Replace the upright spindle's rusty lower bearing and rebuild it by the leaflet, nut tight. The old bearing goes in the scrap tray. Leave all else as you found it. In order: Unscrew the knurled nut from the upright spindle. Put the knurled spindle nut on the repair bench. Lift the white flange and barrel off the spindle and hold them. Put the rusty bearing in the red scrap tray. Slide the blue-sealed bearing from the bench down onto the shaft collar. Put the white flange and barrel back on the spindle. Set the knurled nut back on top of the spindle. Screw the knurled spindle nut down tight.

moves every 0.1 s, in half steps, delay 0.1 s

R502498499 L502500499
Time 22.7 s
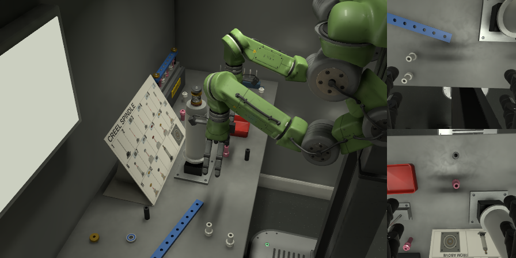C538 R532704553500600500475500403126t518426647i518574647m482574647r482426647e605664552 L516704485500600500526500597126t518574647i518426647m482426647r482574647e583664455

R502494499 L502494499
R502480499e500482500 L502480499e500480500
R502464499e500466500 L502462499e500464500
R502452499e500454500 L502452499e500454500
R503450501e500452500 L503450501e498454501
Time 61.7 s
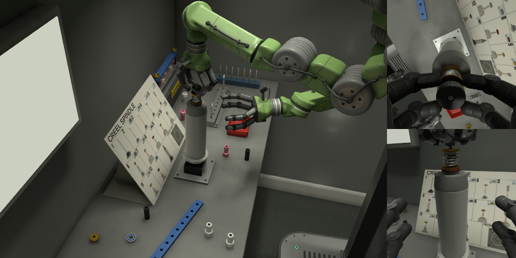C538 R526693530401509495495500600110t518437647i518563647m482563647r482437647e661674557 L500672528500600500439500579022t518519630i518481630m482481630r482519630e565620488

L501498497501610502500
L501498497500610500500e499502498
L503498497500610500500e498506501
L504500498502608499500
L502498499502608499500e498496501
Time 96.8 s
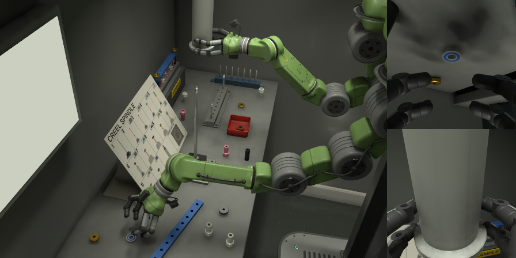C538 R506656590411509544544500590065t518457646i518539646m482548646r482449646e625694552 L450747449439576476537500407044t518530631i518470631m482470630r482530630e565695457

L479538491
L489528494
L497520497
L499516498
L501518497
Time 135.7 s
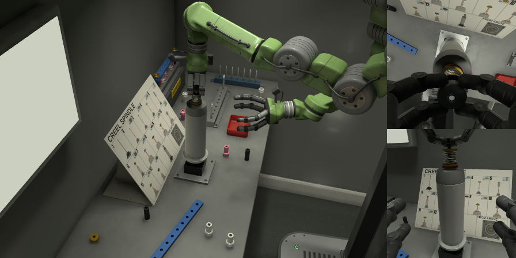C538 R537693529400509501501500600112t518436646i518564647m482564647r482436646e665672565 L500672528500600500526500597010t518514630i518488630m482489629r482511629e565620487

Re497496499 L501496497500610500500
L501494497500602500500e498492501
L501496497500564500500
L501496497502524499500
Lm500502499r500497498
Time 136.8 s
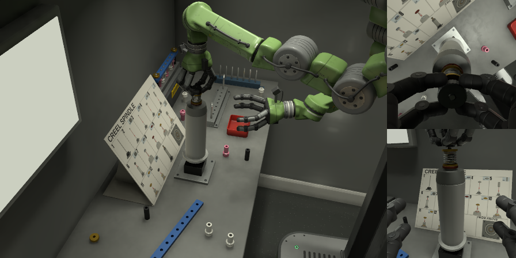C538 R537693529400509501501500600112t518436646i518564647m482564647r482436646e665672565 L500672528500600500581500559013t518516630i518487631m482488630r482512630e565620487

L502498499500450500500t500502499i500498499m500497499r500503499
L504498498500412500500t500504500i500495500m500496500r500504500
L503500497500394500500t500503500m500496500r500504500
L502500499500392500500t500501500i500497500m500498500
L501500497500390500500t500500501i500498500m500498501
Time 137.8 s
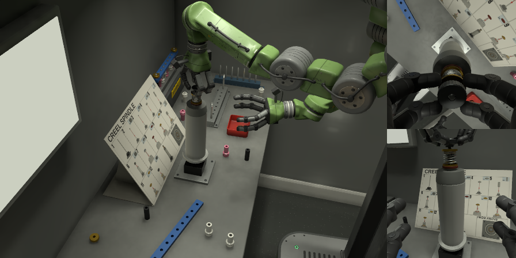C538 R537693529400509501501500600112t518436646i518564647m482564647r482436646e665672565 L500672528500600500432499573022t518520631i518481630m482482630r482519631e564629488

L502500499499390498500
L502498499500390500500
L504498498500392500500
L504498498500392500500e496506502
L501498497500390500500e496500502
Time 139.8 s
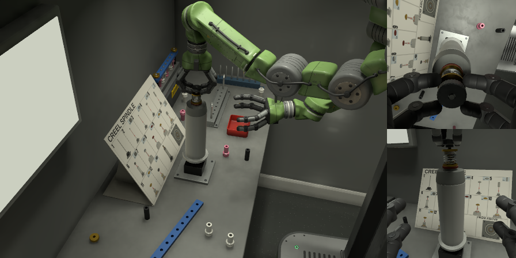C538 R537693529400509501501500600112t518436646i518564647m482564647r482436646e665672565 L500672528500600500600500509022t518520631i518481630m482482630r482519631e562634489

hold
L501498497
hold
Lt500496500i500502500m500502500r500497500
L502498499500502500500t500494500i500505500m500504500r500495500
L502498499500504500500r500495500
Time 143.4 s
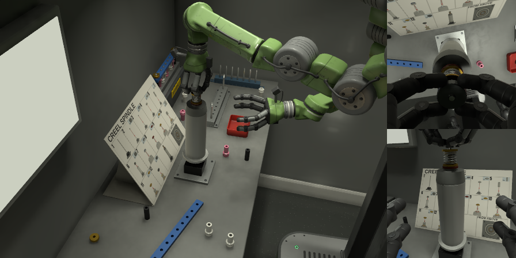C538 R537693529400509501501500600112t518436646i518564647m482564647r482436646e665672565 L500672528500600500562500578010t518513629i518487630m482489629r482511630e565619487

L501496497500564500500
L501496497500524500500
hold
hold
L502496499500498500500t500498499i500505498m500502499r500496498
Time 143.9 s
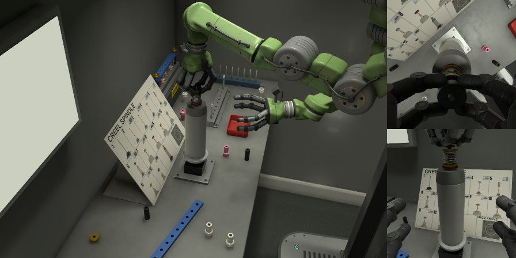C538 R537693529400509501501500600112t518436646i518564647m482564647r482436646e665672565 L500672528500600500582500557010t518513629i518487630m482489629r482511630e565620487

L502496499500496500500t500499500i500502500m500501500r500499500
L501496497500494500500t500501500i500499500m500499500r500501500
L501498497500486500500t500501500
L502498499500450500500t500502499i500498499m500498499r500501499
L502498499500412500500t500502499i500497499m500498499r500502499
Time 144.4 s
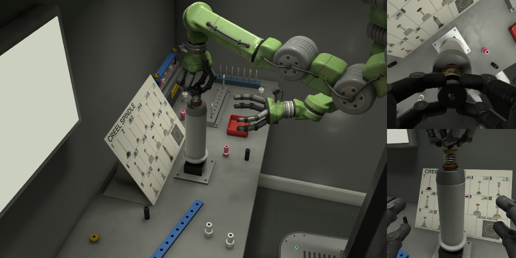C538 R537693529400509501501500600112t518436646i518564647m482564647r482436646e665672565 L500672528500600500570500571014t518516630i518486630m482487630r482513630e565621487

L501500497500394500500t500503499i500496499m500497499r500504499
L501500497500390500500i500496500m500497500r500504500
L501500497500390500500t500501500i500498500m500498500
L504498498500390500500
L504498498500392500500
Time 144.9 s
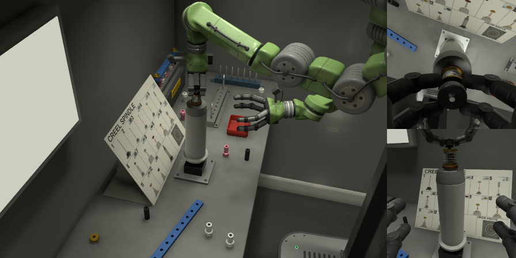C538 R537693529400509501501500600112t518436646i518564647m482564647r482436646e665672565 L500672528500600500476500597020t518518629i518482629m482484629r482517630e564626488

L504500498500392500500m500499500r500501500
L504500498500390500500t500500501i500500501m500499501
L504500498500390500500i500499501m500498501r500501501
L501498497500390500500
L501498497500390500500
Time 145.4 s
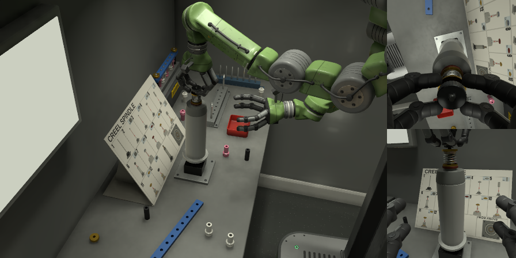C538 R537693529400509501501500600112t518436646i518564647m482564647r482436646e665672565 L500672528500600500405500530021t518518630i518482630m482482630r482519630e563631489

L501498497500390500500t500501500m500499501
L504500498500392500500
L502498499500392500500e496500502
L502498499500392500500
Re499500498 L503498497500390500500e499496498
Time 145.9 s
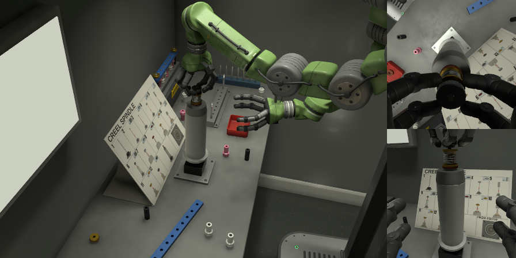C538 R537693529400509501501500600112t518436646i518564647m482564647r482436646e665671565 L500672528500600500425500434022t518519630i518481630m482481631r482519631e562633489

L503500497500390500500
L501498497500390500500e498498501
L501498497500390500500e497498499
L503498497500390500500e497498499
L504498498500390500500e497500499
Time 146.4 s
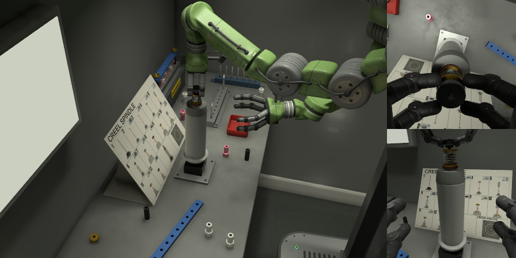C538 R537693529400509501501500600112t518436646i518564647m482564647r482436646e665671564 L500672528500600500517500402022t518519630i518481630m482481631r482519631e562633489

L502498499501390502500e498500501
L502498499501390502500e497500499
L503498497500390500500e497500499
L503498497500390500500e497502499
L501498497500390500500
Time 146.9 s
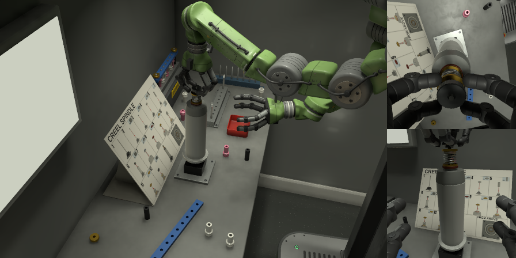C538 R537693529400509501501500600112t518436646i518564647m482564647r482436646e665672565 L500672528500600499593500465022t518519630i518481630m482481631r482519631e562633489

L502498499501398502500
L503498497501436502500
hold
hold
L502498499500500500500
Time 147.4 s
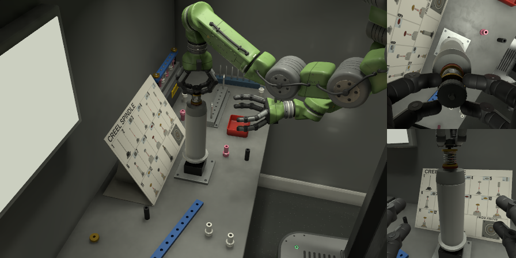C538 R537693529400509501501500600112t518436646i518564647m482564647r482436646e665672565 L500672528500600500599500513022t518519630i518481630m482481631r482519631e562635489

hold
hold
L504498498500502500500t500497500i500502500m500503500r500497500
L503500497500504500500t500495500i500504500m500505500r500495500
L503500497500506500500i500504500m500505500r500495500
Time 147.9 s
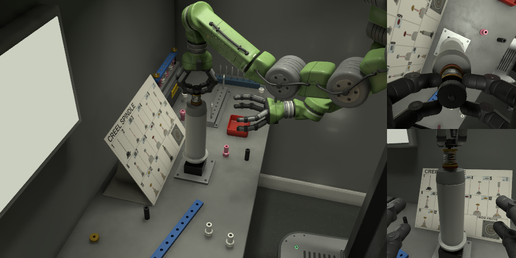C538 R537693529400509501501500600112t518436646i518564647m482564647r482436646e665672565 L500672528500600500599500512018t518517630i518483630m482483631r482517631e562635489

L503500497502514499500t500496500i500504500m500505500r500495500
L502498499500550500500t500502500i500505500m500505500r500495500
L501498497500588500500i500500501m500505500r500500499
L504498498500604500500t500501500i500501500m500501500r500499499
Re499502498 L504498498500608500500t500497499i500503498m500503498r500496497e505480496
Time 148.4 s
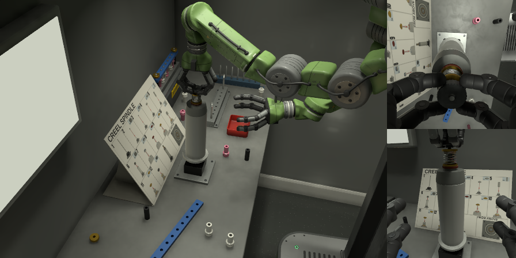C538 R537693529400509501501500600112t518436646i518564647m482564647r482436646e665672565 L500672528500600500590500457016t518517630i518485631m482490631r482513630e562634489

L504498498500610500500t500494498i500508496m500505497r500492497
L504498498500612500500i500509495m500506496r500492496
L504498498500612500500t500496498
L504496498500610500500r500495498
L504496498500610500500
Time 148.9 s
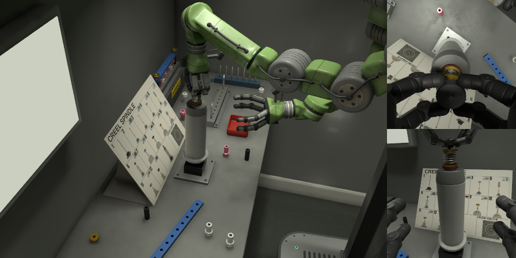C538 R536693529400509501501500600112t518436646i518564647m482564647r482436646e665672565 L500673528500600500509500400012t518514630i518486630m482491629r482510629e563629488

L504496498501610502500
Re499502498 L506496498501610502500e503476497
L506496498500608500500
L505496496500608500500t500495498i500510496m500507497r500493497
L505496496500610500500
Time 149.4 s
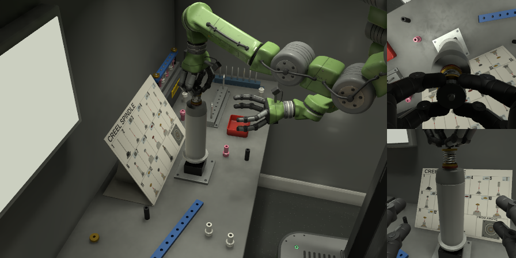C538 R536693529400509501501500600112t518436646i518564647m482564647r482436646e665672565 L500673529500600500420500441011t518514630i518486630m482491629r482510629e565623488

L505496496500610500500
L502496495500610500500
L502496495503610501500e499494498
L502496495503608501500e499504498
L500496494501608502500e497504499
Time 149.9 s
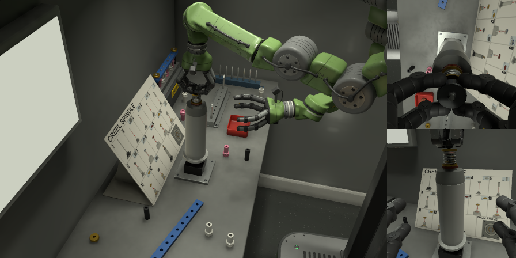C538 R537693529400509501501500600112t518436646i518564647m482564647r482436646e665672565 L501673529500600500408500538011t518514630i518487631m482492630r482509629e565620487

L500496494500610500500e498498501
L500496494500610500500e497500499
L500496496500610500500
L498496496501610502500e497500499
Re499496498 L498496496503610501500e497506499
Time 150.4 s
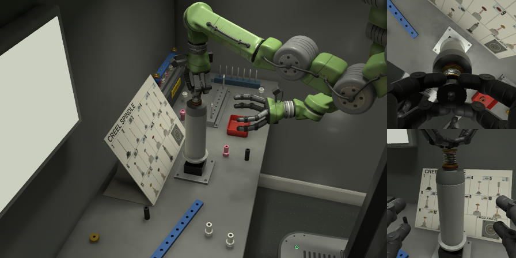C538 R537693529400509501501500600112t518436646i518564647m482564647r482436646e665673565 L501673529500600500485500599011t518514630i518487631m482492630r482509629e565620487

L498496496500610500500
L498496496500610500500t500494497m500504497r500495497e496496502
L499496498500610500500
L499496498500602500500e498494501
L499496498500564500500
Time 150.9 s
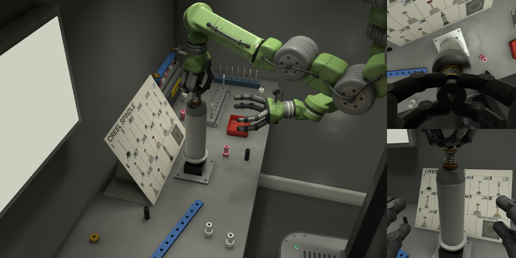C538 R537693529400509501501500600112t518436646i518564647m482564647r482436646e665672565 L501673528500600500576500565011t518513630i518487631m482492630r482509629e565620487

L500496500500524500500
hold
hold
L500496500500496500500t500496497i500507496m500503498r500496498
L500496500500494500500t500499499i500503499m500501499r500499499
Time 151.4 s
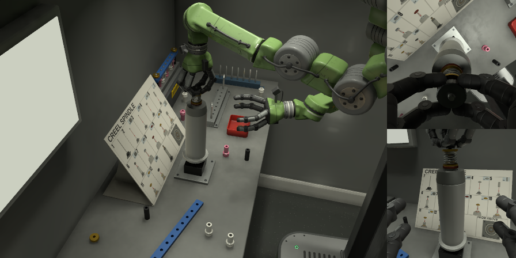C538 R537693529400509501501500600112t518436646i518564647m482564647r482436646e665672565 L501673528500600500582500557011t519513630i518487631m482492630r482509630e565619487

L500496500500492500500t500501500i500499500m500499500r500501500
L500496500500486500500t500501500i500499500m500499500r500501500
L500498500500452500500t500502500i500498500m500498500r500502500
L500498500500414500500t500502500i500498500m500498500r500502500
L500498500500398500500t500505500i500494500m500493500r500508500
